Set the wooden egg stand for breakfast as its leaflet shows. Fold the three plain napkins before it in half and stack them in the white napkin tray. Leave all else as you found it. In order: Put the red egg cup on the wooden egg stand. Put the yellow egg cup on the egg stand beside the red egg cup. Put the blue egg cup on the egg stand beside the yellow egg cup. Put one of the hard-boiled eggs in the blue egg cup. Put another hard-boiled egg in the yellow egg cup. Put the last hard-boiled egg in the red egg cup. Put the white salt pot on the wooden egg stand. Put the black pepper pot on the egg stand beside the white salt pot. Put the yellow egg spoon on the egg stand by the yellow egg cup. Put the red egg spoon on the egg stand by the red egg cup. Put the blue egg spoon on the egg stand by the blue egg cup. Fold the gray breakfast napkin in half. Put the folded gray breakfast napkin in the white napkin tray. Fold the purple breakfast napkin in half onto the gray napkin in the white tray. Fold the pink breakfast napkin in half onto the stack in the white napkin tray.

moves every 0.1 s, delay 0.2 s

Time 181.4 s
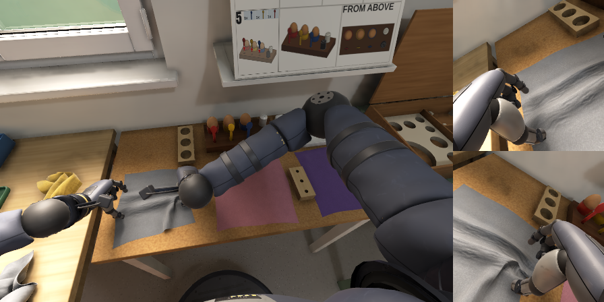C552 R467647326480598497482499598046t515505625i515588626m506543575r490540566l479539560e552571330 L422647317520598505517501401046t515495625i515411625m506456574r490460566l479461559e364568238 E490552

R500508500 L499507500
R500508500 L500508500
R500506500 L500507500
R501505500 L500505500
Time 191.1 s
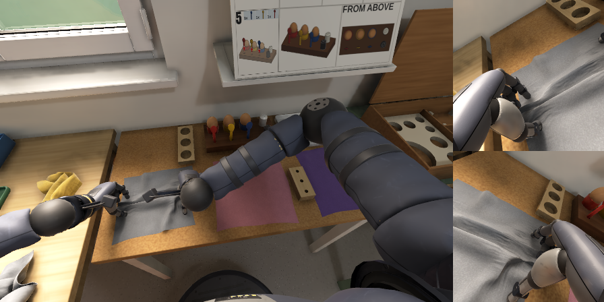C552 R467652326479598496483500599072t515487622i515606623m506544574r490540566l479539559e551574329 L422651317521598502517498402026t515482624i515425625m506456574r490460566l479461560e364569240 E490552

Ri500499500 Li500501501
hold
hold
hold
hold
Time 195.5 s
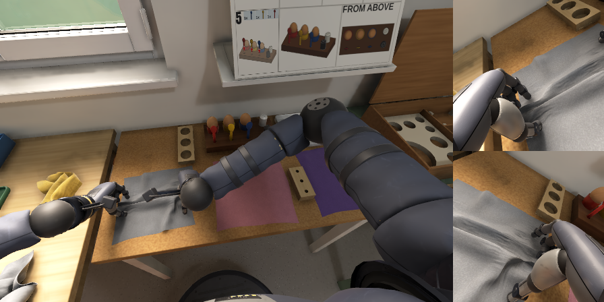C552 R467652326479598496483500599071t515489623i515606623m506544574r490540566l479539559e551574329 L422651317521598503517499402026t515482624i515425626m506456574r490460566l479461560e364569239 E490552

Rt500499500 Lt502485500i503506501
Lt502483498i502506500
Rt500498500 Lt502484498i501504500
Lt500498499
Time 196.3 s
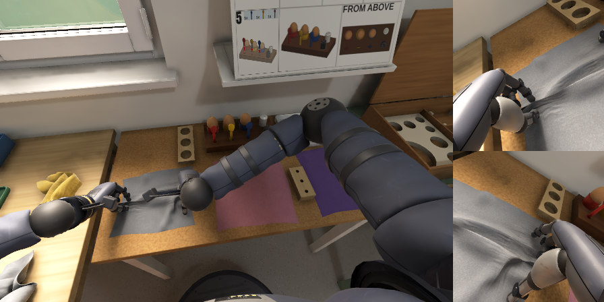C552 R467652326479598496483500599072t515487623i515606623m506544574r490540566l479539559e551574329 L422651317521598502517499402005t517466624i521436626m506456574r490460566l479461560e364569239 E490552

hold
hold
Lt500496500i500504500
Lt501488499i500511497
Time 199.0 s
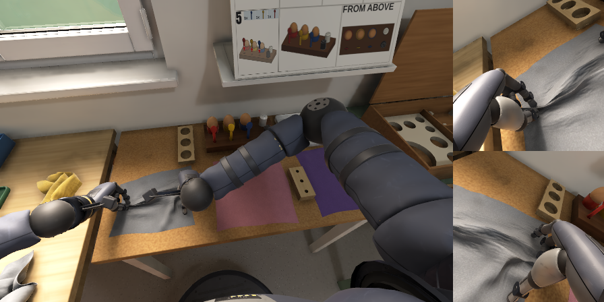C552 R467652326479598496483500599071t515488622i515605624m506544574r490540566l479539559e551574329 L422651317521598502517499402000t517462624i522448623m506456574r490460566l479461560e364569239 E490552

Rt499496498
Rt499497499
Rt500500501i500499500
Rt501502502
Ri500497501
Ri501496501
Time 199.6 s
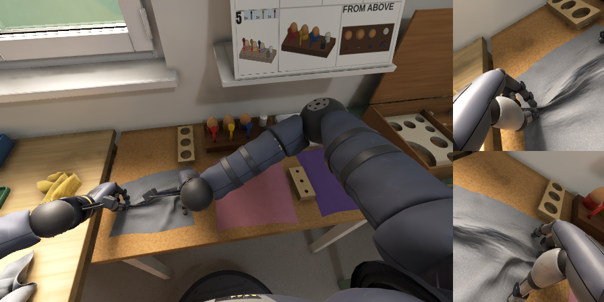C552 R467652326479598496483500599073t515486622i515605623m506544574r490540566l479539559e551574329 L422651317521598502517499402000t517462624i522448623m506456574r490460566l479461560e364569239 E490552

Rt500502501i500495502
Ri500495501
Ri500495501
Ri500495501
Rt500501500i500496501
Ri500495501
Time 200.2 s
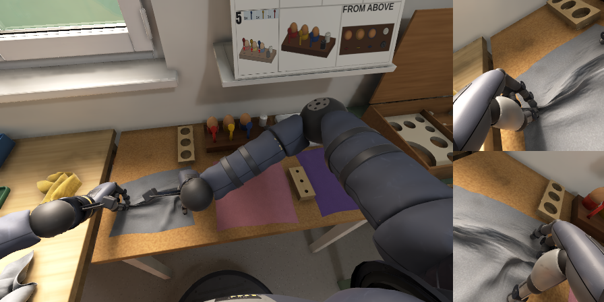C552 R467652326479598497483500599069t515488623i515600625m506544574r490540566l479539559e551574329 L422651317521598502517499402000t517462624i522448623m506456574r490460566l479461560e364569239 E490552

Ri500494502
Ri500494502
Ri500494502
Ri500494501
Rt500499500i500495501
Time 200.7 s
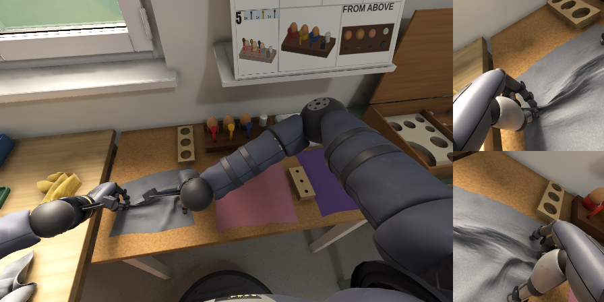C552 R467652326479598497483500599067t515488623i515598626m506544574r490540566l479539559e551574329 L422651317521598502517499402000t517462624i522448623m506456574r490460566l479461560e364569239 E490552

Ri500496500
Ri500497500
hold
hold
hold
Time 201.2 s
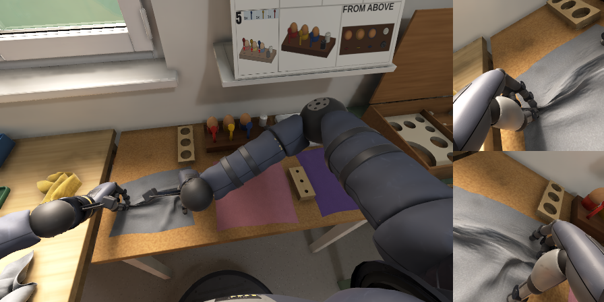C552 R467652326479598497483500599068t515488623i516597626m506544574r490540566l479539559e551574329 L422651317521598502517499402000t517462624i522448623m506456574r490460566l479461560e364569239 E490552

Ri500496501
hold
Ri500495501
hold
Ri500494501
hold
Rt500501500
R500501499i500494501
R500499499t500501500
R499497500499500499500t500499500
R499495501499500498500t500499500i500496501
R499493502499500498500i500504500
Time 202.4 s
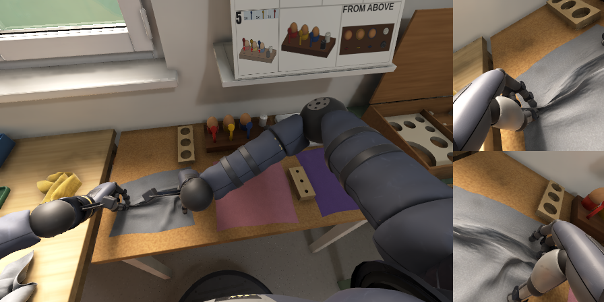C552 R467651326480598496483500599065t515488623i516593626m506544574r490540566l479539559e551574329 L422651317521598502517499402000t517462624i522448623m506456574r490460566l479461560e364569239 E490552

R499492502499499498500i500512498
R499493502499499499500i500512497
R499495501499500499500i500508498
R500497501
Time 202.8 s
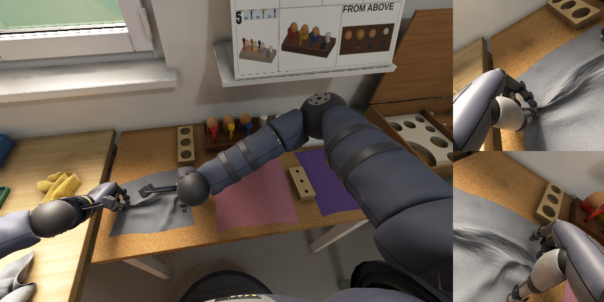C552 R467648327482598495483502598070t515487623i515602625m506544574r490540566l479539559e551571330 L422651317521598502517499402000t517462624i522448623m506456574r490460566l479461560e364569239 E490552

hold
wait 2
Rt502506501i505500500
Rt503512503i505491503
Rt502513502i504491503
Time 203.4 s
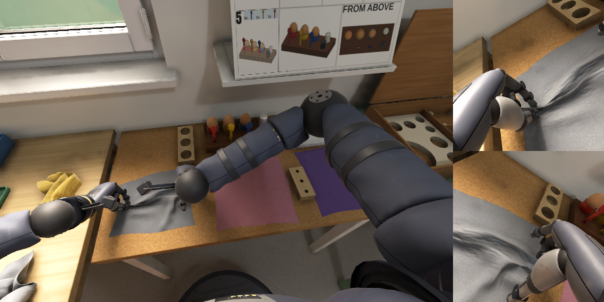C552 R466647327483598494483503598072t515488623i516605624m506544574r490540566l479539559e550570330 L422651317521598502517499402000t517462624i522448623m506456574r490460566l479461560e364569239 E490552

Rt502514501i502491502
Rt501512500i501495501
Rt501512499i501496500
Rt501510499i500495500
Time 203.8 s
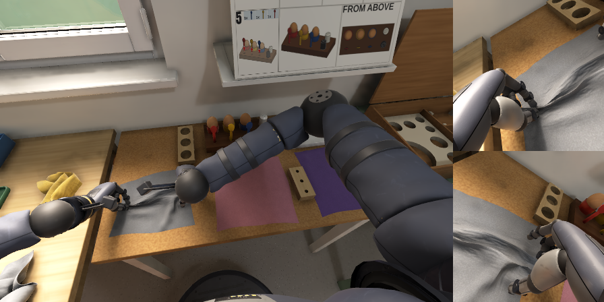C552 R466647327483598494483503598050t518505626i521595627m506544574r490540566l479539559e550570330 L422651317521598502517499402000t517462624i522448623m506456574r490460566l479461560e364569239 E490552

hold
Ri500495500
Ri500495500
Ri500495500
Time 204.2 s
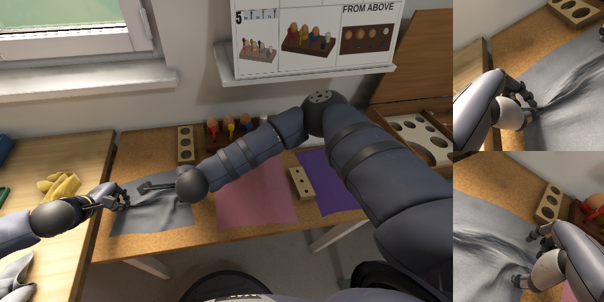C552 R467647327483598494483503598036t519516625i521590627m506544574r490540566l479539559e550570330 L422651317521598502517499402000t517462624i522448623m506456574r490460566l479461560e364569239 E490552

Ri500496500
Ri500497499
Ri500497499
R500502500i500497499
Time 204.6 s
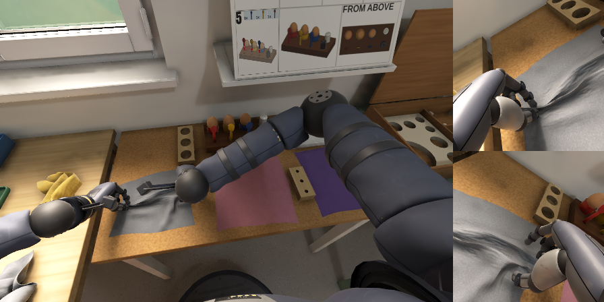C552 R467647327483598494483503598031t519516624i521582626m506544574r490540566l479539559e550570330 L422651317521598502517499402000t517462624i522448623m506456574r490460566l479461560e364569239 E490552

R500505500i500496499
R500507499
R500507500
R500507500
R500505500
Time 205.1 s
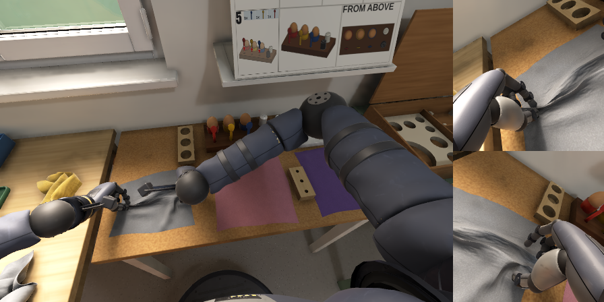C552 R466650327483598494483503598029t519516624i521578625m506544574r490540566l479539559e550572330 L422651317521598502517499402000t517462624i522448623m506456574r490460566l479461560e364569239 E490552

hold
R500501500
hold
hold
Rt501506500i500495500
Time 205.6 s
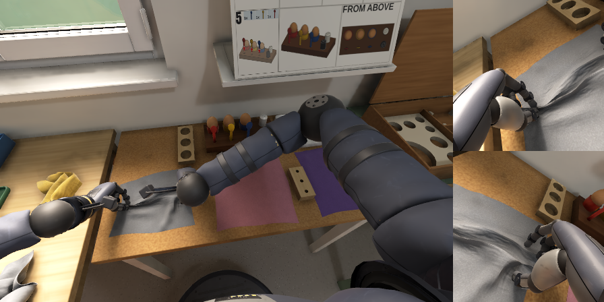C552 R466651327483598495483503598029t519516624i521577625m506544574r490540566l479539559e550573330 L422651317521598502517499402000t517462624i522448623m506456574r490460566l479461560e364569239 E490552

Rt501512500i500496501
hold
Ri501496501
Ri500494500
Ri500494500
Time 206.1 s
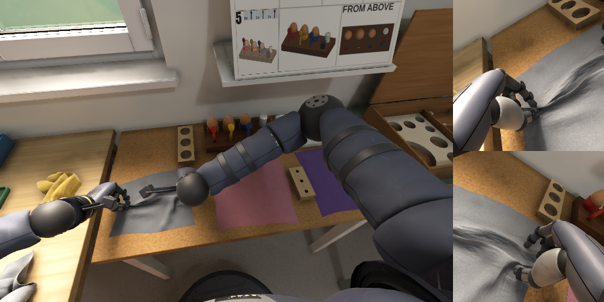C552 R466651328483598495483502599017t520528625i521576626m506544574r490540566l479539559e550573330 L422651317521598502517499402000t517462624i522448623m506456574r490460566l479461560e364569239 E490552

Ri500493499
Ri500493499
Ri500493499
hold
Ri499494500
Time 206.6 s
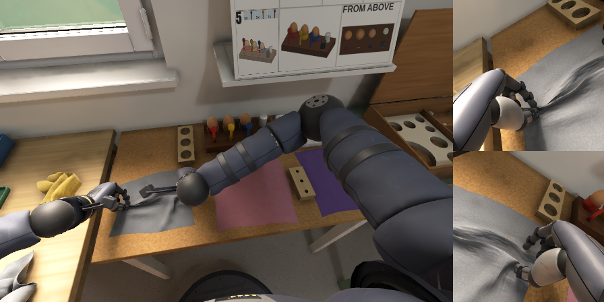C552 R466651328483598495483502599014t520528624i522571626m506544574r490540566l479539559e550573330 L422651317521598502517499402000t517462624i522448623m506456574r490460566l479461560e364569239 E490552

hold
hold
R501502498501500500500i499492498
R501502498503500500500i499491498
R500502498i500491498
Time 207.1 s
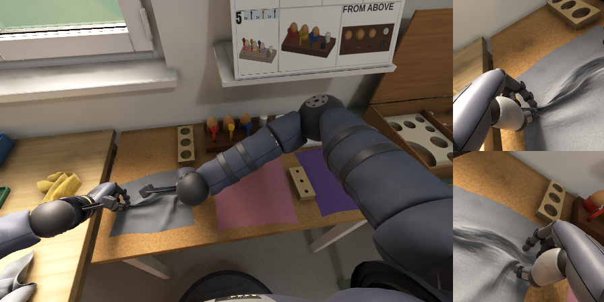C552 R466651328483598496483501599012t520528624i521568626m506544574r490540566l479539559e550573329 L422651317521598502517499402000t517462624i522448623m506456574r490460566l479461560e364569239 E490552

Ri501497499
R500501499500500500500t499499500i501501500
Rt498498501i500503501
R500501500t497497501
Rt496495501
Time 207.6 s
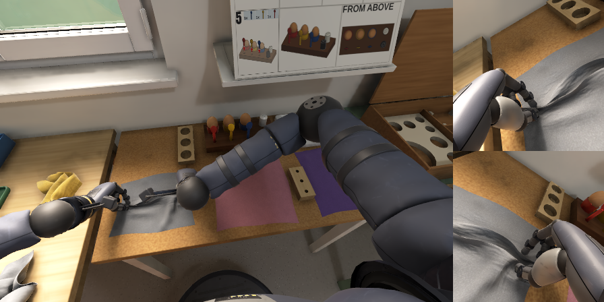C552 R466651327483598498483499599009t520530624i521563625m506544574r490540566l479539559e549573329 L422651317521598502517499402000t517462624i522448623m506456574r490460566l479461560e364569239 E490552

Rt495494501
Rt498500501i500496500
Rt498506501
Rt497508500i500496500
Rt497510499i500497500
Rt498512497
